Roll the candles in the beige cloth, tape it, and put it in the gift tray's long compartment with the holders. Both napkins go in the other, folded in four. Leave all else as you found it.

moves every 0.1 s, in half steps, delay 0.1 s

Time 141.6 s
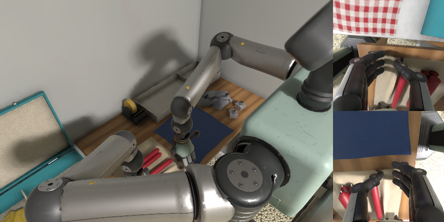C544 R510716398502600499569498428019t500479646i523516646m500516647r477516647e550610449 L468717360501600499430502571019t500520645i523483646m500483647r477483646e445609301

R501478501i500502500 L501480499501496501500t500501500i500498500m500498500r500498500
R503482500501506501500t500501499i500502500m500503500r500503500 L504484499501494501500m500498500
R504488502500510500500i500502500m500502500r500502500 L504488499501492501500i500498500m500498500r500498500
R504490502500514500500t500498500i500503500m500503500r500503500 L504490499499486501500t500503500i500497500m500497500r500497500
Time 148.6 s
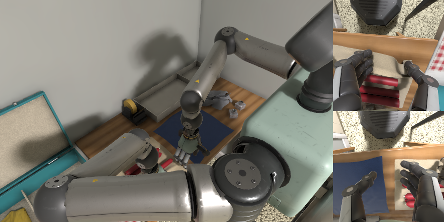C544 R517710398501600500428501430055t500463645i523536647m500536647r477536647e554608453 L483718368507600507428509431075t500548645i523455646m500455647r477455647e444614306

hold
Lt500498500i500501500m500501500r500501500
Lt500495500i500503500m500503500r500503500
L503502500t500488500i500507500m500506500r500506500
L501502499t500478497i500511499m500511499r500511499
L500502497t500477497i500511499m500511499r500511499
L500502497t500477495i500513498m500514498r500514498
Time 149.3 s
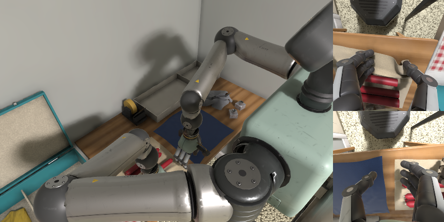C544 R517710398501600500428500430055t500463645i523536647m500536647r477536647e554608453 L483718368507600507428509431061t500540645i523461646m500460646r477460646e444614306

L499500496t500507502i500499501m500499501r500499501
L497498494
L497498494t500513503i500496501m500496501r500496501
L497500497499500501500t500509501m500499500r500499500
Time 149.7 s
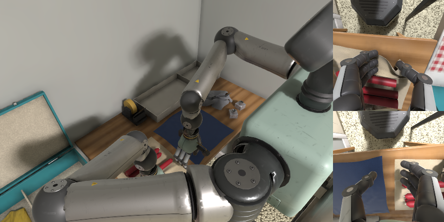C544 R517710398501600500428500430055t500463645i523536647m500536647r477536647e554608453 L482718367508599507428511431045t500529644i523466646m500466646r477466646e444615304

L497502497t500504501i500502500m500503500r500503500
L499502496i500502500
L497502494t500498501i500503500m500503500r500503500
L497502494t500498500i500501500m500501500r500501500
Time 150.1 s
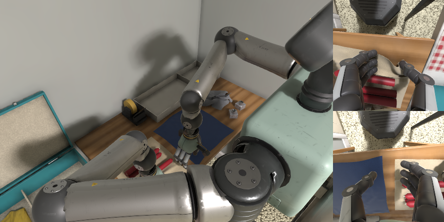C544 R517710398500600500428500430055t500463645i523536647m500536647r477536647e554608453 L481718367507600507428510431049t500534644i523467646m500467647r477467647e444614303

L497502494499500501500t500491498i500505499m500505499r500505499
L499502496t500483495i500510498m500510498r500510498
L499500499499500501500t500483495i500510498m500510498r500510498
L499498499t500479493i500513497m500513497r500513497
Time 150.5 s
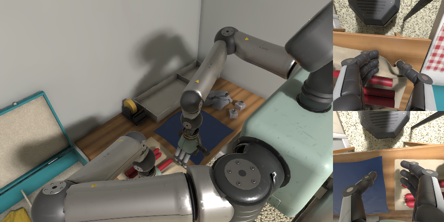C544 R517710398501600500428501430055t500463645i523536647m500536647r477536647e554608453 L480718366506600506428509431036t500525643i523471646m500472646r477472646e444614303

L499498499499500501500t500507504i500498502m500498502r500498502
L499498496t500510505i500498502m500499502r500498502
L499498496500500503500t500510505m500496502
Lt500498500i500502500m500502500r500502500
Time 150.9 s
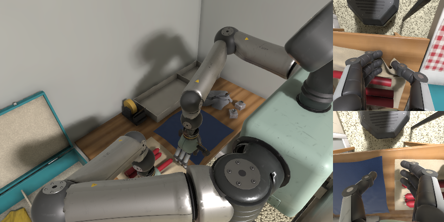C544 R517710398501600500428500430055t500463645i523536647m500536647r477536647e554608453 L479718365506600505428508431019t500515641i523478645m500478645r477478645e444614303

L499498499499500501500t500487496i500507498m500507498r500507498
L499498499t500478491i500511497m500512497r500512497
L500498497t500478490i500512496m500512496r500512496
L500498497i500510497m500510497r500510497
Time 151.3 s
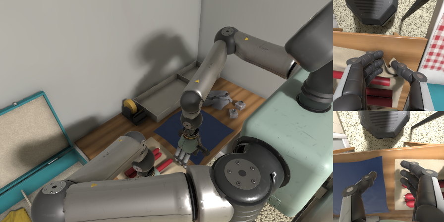C544 R517710398501600500428501430055t500463645i523536647m500536647r477536647e554608453 L479718365505600504428506431012t500512641i523482645m500482645r477482645e444614303

L500498497t500491497i500507499m500507499r500507499
L500498497501500499500t500496500
L500498497t500495499i500503500m500508498r500503500
L500500497t500496500i500502501m500508498
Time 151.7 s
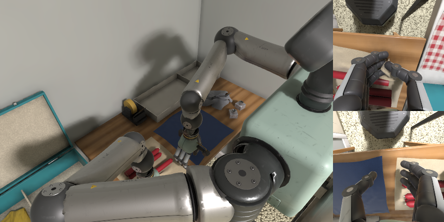C544 R517710398501600500428500430055t500463645i523536647m500536647r477536647e554608453 L478718364505600505428507431000t500500637i523491642m500486645r477492643e445614301

L499500499r500502500
L499498499501500499500t500497500r500501501
Lt500494498i500503500m500511497r500502500
L503498497t500495498r500502500
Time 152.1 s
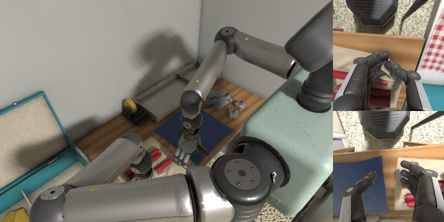C544 R517710398501600500428500430055t500463645i523536647m500536647r477536647e554608453 L477718364506600505428508431000t500500638i523493643m500485646r477494643e445614300

L501498499t500490495i500505498m500514495r500505498
L501498499t500489494i500505498m500516494r500506498
Lt500488493
Li500503499m500517494
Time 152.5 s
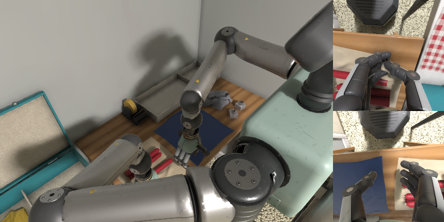C544 R517710398501600500428501430055t500463645i523536647m500536647r477536647e554608453 L477718363506600506428508431000t500499639i523498642m500485647r477498642e445614299

Lt500488493r500502500
Lr500502500
Li500501500
Lm500519493
Lt500488493i500501500r500502499
hold
Li500501500
Li500501500m500520493
Lr500502500
Li500501500
Lt500488492m500521492
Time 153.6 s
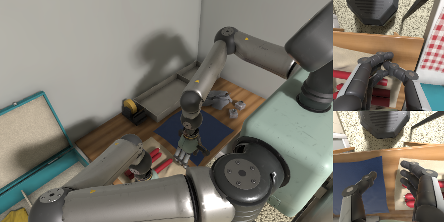C544 R517710398501600500428501430055t500463645i523536647m500536647r477536647e554608453 L477718363506600506428508431000t500497639i523502641m500484648r477502642e445614299

Li500501500r500502499
R501498499t500498500i500501500m500501500r500501500 Lt500487492
R502500496499500501500 L501496499r500502499
R499500493496500504500 L500492497
R495502488495500507500t500498500i500502500m500502500r500502500 L500490497i500501500
R494506484495500507500 L500488497m500522492r500502499
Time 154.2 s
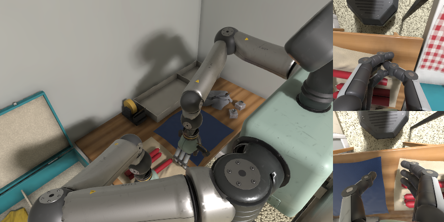C544 R517711397499600499428499430057t500462645i523536647m500536647r477536647e554608454 L477718363506600506428508431000t500496639i523503641m500484648r477502642e445614298

R491506481496500504500t500497500i500503500m500503500r500503500 L499488496
R490506480496500504500t500499500i500501500m500501500r500501500 L497488497
R488506481t500497500i500503500m500503500r500503500 L497492497t500487492
R490506480t500498500i500502500m500502500r500502500 L499496496
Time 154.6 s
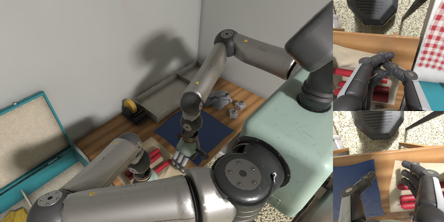C544 R514712393496600495428494430061t500460645i523538647m500538647r477538647e554611453 L476716362506600506428508431000t500496639i523504641m500484649r477502642e445613297

R487504477t500496500i500504500m500504500r500504500 L497496494r500503499
R484504476500500503500t500498500i500501500m500501500r500501500 L497496494i500501500m500523491
R484506476t500496500i500503500m500503500r500503500 L497496494
R486506478t500498500i500501500m500501500r500501500 L499496496
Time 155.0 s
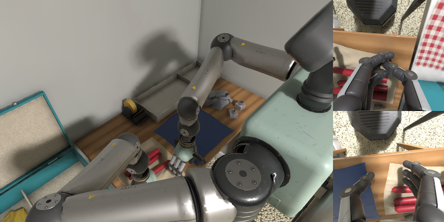C544 R512713389495600495429493430065t500458645i523541647m500541647r477541647e550613449 L475715361506600506428508431000t500495639i523504641m500484649r477502642e445613295

R487504479t500496500i500504500m500504500r500504500 L499498496
R491502484t500499500i500502500m500502500r500502500 L499498496
R496500490t500497500i500503500m500503500r500503500
hold
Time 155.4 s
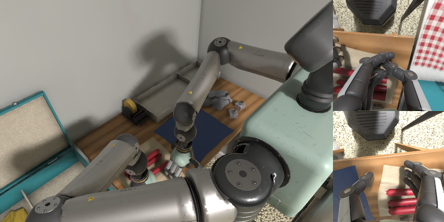C544 R508715385494600495429492430070t500455645i523543647m500543647r477543647e547614445 L474715360506600506428508431000t500496640i523504641m500484649r477503642e446613294

hold
hold
hold
hold
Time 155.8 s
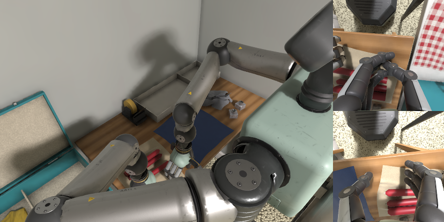C544 R508715384494600495429492430074t500453645i523545647m500545647r477545647e547614445 L474715360506600506428508431000t500496640i523504641m500484649r477503642e446613294

hold
hold
hold
hold
hold
hold
hold
hold
hold
hold
hold
R501500499
hold
hold
R503498500
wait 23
R501498499499502501500t500501500 L501498499503500497500
R499498496499504501500t500504500i500498500m500498500r500498500 L501498499506500495500
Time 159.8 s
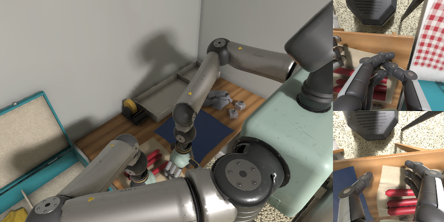C544 R507715384494600495429492430074t500453645i523545647m500545647r477545647e547614445 L474715360506600506428509431000t500496640i523504641m500484649r477503642e446613294

R495498491500508500500t500501500i500499500m500499500r500499500 L501498499509500492500
R491498490500510500500t500504500i500498500m500498500r500498500 L501498499510500491500
R489500488500510500500t500512499i500493500m500494500r500494500 L501498499512500486500
R491500487500510500500t500503500i500497500m500497500r500497500 L501498499514500485500
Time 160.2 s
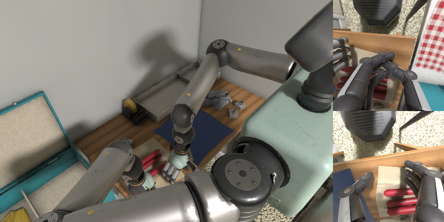C544 R505715382494600495424492435070t500456645i523544647m500544647r477544647e546615444 L474715360513598513429518432000t500495639i523504641m500483649r477503642e447613287

R491500487500512500500t500502500i500498500 L501498499515498487500
R491500487500512500500i500498500m500498500r500498500e488500484 L501498499515498487500
R491500490500510500500 L501498499512500486500t500487492e510498472
R493498493501508501500t500501500 L501498499509500489500
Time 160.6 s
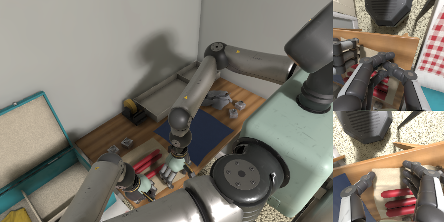C544 R503715379494600495420492441063t500460645i523540647m500541647r477541647e544616441 L474715360522595522432531434000t500495639i523504641m500483649r477503642e450615277

R497498494t500502500 L501498501506500495500m500524491
R500502497499502501500t500501500i500499500m500499500r500499500 Li500501500r500502499
R503504500r500499500 Lt500487491
R503508500499500501500
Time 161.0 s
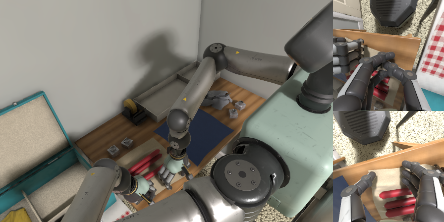C544 R502716378493600495417492444061t500461645i523539647m500539647r477539647e543616439 L474715360527593526433537436000t500495640i523505641m500483649r477504642e452614274

R503508500500500503500 Lr500502499
R503506500498500504500 Lm500525490
R504506502
Rt500499500 Lr500502499
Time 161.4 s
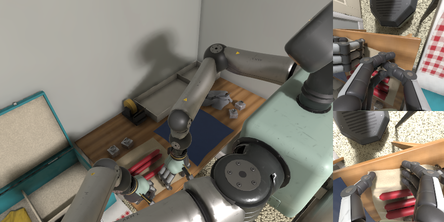C544 R502717378492599494417490444060t500461645i523538647m500539647r477539647e543617440 L474715360527593526433537436000t500495640i523505641m500483649r477504641e452614274

R507506505499498501500 L505500503501500499500
R511506509499496501500 L509500508
R515504516499494501500 L514498509503500497500
R517504519t500496501 L515498511503500497500
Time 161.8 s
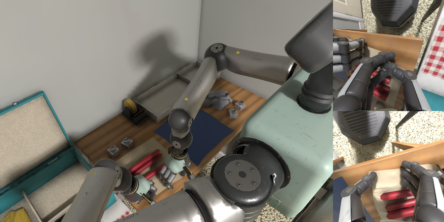C544 R503717379492600494419490443058t500463644i523538647m500539647r477539647e544617441 L475715361528592527434539436000t500495639i523505641m500483649r477505641e451615275

R519504518500496503500 L515500511503500497500
R519504518499494501500t500495502 L515500511503500497500
R518504517500494500500t500494502 L512498508
R515504514500496500500t500493502 L511498506501500499500
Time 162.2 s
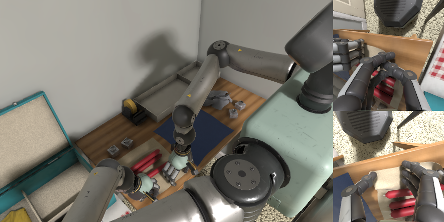C544 R506717383492599494421490440058t500463644i523538647m500539647r477539647e547617445 L478715363530591529435541437000t500495639i523505641m500483649r477506641e451615276

R511506509t500493501 L507498505501500499500
R508506506499498501500t500493501
Rt500493501
Rt500493501 L503500500
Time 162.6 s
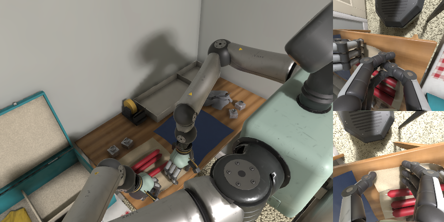C544 R507717384492600494422490439059t500462645i523538647m500539647r477539647e548616446 L479715364531591529435542437000t500495639i523505641m500483649r477506641e451615276

Rt500492501
L503498500
hold
Rt500492500
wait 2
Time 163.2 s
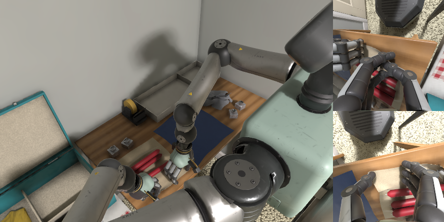C544 R507717384492600494422490439061t500460645i523538647m500539647r477539647e548616446 L479715364531591529435542437000t500495639i523505641m500483649r477506641e451616276

Rt500494500
hold
Rt500496501
R501506499
R499506496t500497501
R495506494
